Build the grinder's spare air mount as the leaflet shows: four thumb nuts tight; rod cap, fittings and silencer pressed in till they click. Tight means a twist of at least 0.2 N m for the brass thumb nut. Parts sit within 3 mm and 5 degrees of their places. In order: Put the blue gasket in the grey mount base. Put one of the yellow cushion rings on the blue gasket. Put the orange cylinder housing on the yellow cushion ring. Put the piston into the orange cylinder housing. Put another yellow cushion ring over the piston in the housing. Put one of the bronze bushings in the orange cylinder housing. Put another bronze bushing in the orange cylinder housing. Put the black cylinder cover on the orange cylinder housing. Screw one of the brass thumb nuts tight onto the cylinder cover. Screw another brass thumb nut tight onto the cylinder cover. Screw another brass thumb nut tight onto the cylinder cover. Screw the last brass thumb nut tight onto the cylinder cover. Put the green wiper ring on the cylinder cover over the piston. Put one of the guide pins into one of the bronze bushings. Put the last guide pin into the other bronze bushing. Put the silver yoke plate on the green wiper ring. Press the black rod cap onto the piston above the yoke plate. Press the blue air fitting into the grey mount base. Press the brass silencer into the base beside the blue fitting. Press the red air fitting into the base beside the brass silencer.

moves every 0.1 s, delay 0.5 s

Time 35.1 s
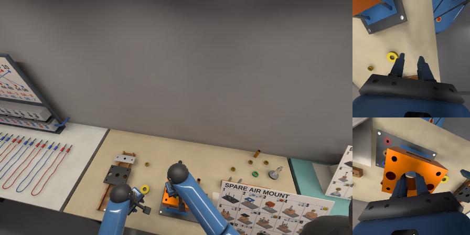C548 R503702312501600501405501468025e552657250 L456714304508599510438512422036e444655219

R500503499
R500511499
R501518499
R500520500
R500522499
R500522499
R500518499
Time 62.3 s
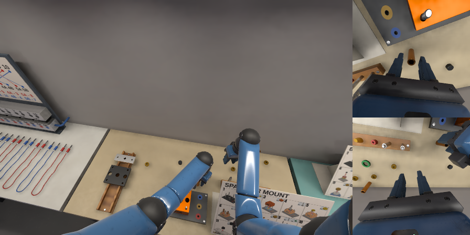C548 R567695350489599507401489489032e557654270 L531722336499600500425500566037e481639279

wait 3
L500491500
L498480499
L492471497501500500500
L485464495
L476463492501500500500
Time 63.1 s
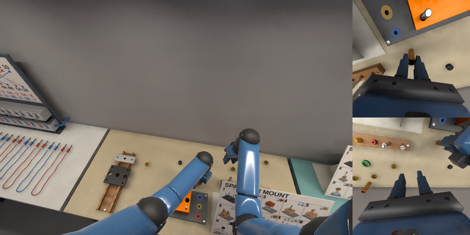C548 R567695350489599507401489489032e557654270 L531722336499600500425500566019e481639279

L470465489501500500500
L466470486501500500500
L463473484501500500500
L462477480
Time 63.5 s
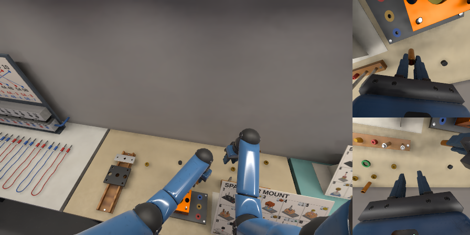C548 R567695350489599506401489489032e557654270 L528712335500600501425499566019e478642275

L461481478
L462487476499500501500
L464494474498500501500
L472506478497500500500
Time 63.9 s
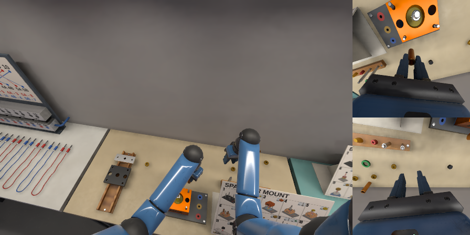C548 R567695350489599506401489489032e557654270 L515698330501600503425498566019e468649267

L482517484
L492520492
L498518498499500501500
L500511500
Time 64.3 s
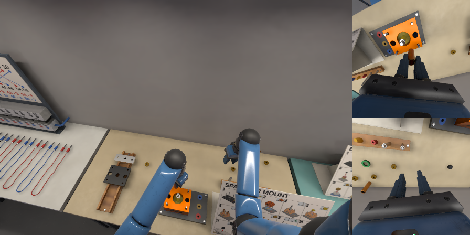C548 R567695350489599506401489489032e557654270 L498690320501600503425499566019e457654256

hold
hold
hold
hold
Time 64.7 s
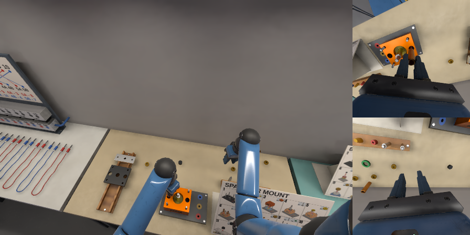C548 R567695350489599507401490489032e557654270 L492697315501600501425500566019e451656248

hold
L500501499
L500503499
L500505500
L499505500
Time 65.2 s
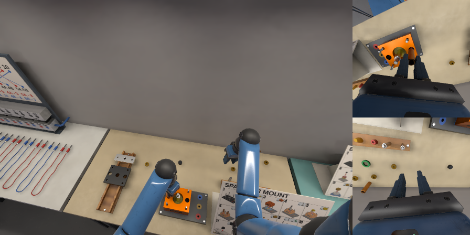C548 R567695350489599507401489489032e557654270 L491699315500600500425500566019e451656247

L499505499
L500505499
L500505500
L500504500
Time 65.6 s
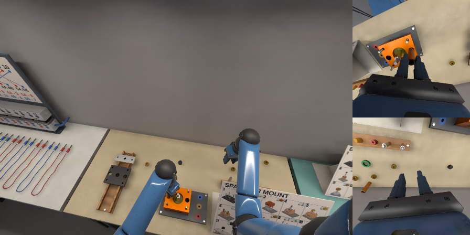C548 R567695350489599507401489489032e557654270 L491700314500600500425500566019e451656247

L500502500
hold
hold
L500506499
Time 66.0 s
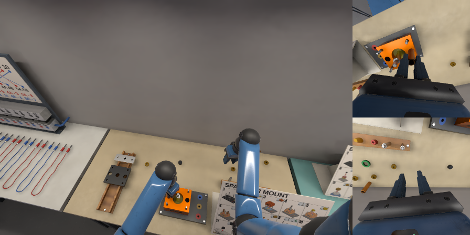C548 R567695350489599507401490489032e557654270 L491702314500600500425500566019e451656247

L500514499
L500520500
L500521500
L500518499
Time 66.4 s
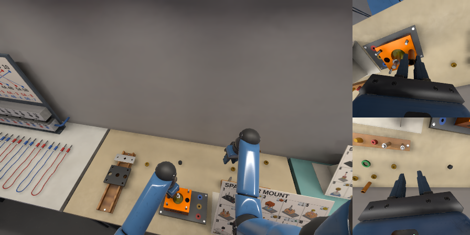C548 R567695350489599507401489489032e557654270 L491704315500600500425500566019e451656247

L500513499500500500515
L500506499500500500511
hold
hold
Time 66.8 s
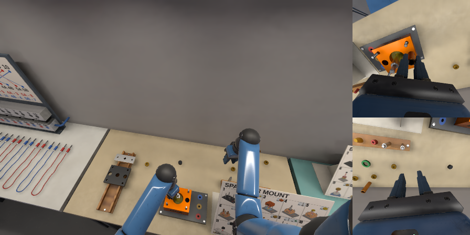C548 R567695350489599507401490489032e557654270 L491709315500600500425500566019e450656246

hold
hold
hold
hold
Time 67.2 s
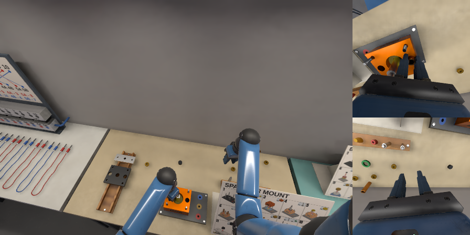C548 R567695350489599507401490489032e557654270 L491715314500600500425500566019e450656246

R508500504501501500510 L500492500
R517500509502502499500 L499484501
R527498514501503499500 L495484502501498499500
R535495518500504500500 L489488504501496499500
R540495521500505500500 L480493506501494498500
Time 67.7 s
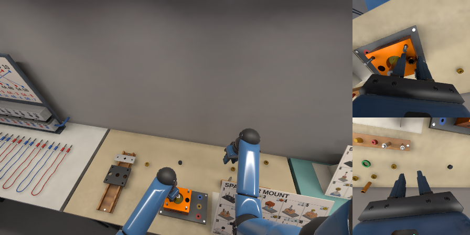C548 R567695350489599507401489489032e557654270 L491715314500600500425500566030e450656246

R542498522500505499500 L473496507501491498500
R542502522501505498500 L474498506501492498500
R542507522503506498500 L481499504501494498500
R542512521505507497500 L490499501
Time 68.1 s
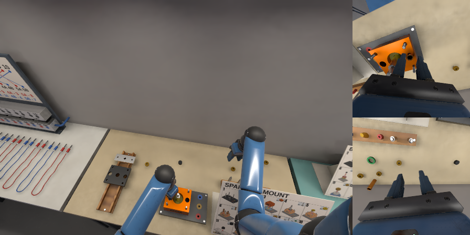C548 R576694355490599508401490492042e559653274 L490709315501600501423500564030e450656246

R541517521507507496500
R540521520510508495500
R539523519512508495500
R536524517513507495500
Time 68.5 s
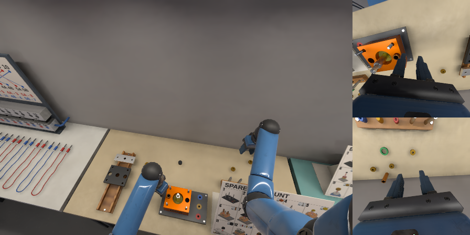C548 R595694364491599510400491500042e568648285 L479708318504600502417502555030e447656242

R531524515513507494500
R521521510510505495500
R512515505507503497500
R505508502
